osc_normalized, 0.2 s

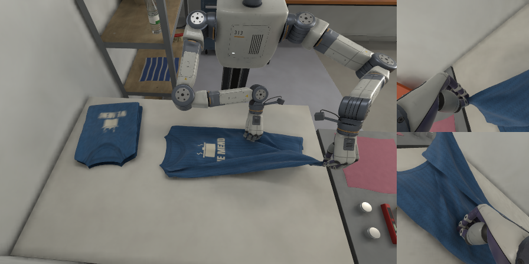R 441 66 818, 0 1 -100, 100 0 0, 0, tips 13 48 122, 22 50 125, 3 47 124, -12 46 122, -28 49 109. L 617 293 948, 0 0 -100, -100 0 0, 0, tips 15 -39 125, 22 -52 126, 3 -48 126, -12 -47 122, -28 -49 109. Base. Camera 950 -146 1641, -54 -6 -84, -8 100 -2

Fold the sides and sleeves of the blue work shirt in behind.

[0.000, 0.000, 0.000, 0.000, 0.000, 0.000, 1.00, 0.000, 0.000, 0.000, 0.000, 0.000, 0.000, 0.000, 0.000, 0.000, 0.000, 0.000, 0.000, 0.000, 0.000, 0.000, 0.031, 0.022, 0.001, 0.000, 0.000, 0.000, 1.00, 0.000, 0.000, 0.000, 0.000, 0.000, 0.000, 0.000, 0.000, 0.000, 0.000, 0.000, 0.000, 0.000, 0.000, 0.000, 0.000, 0.000, 0.000]
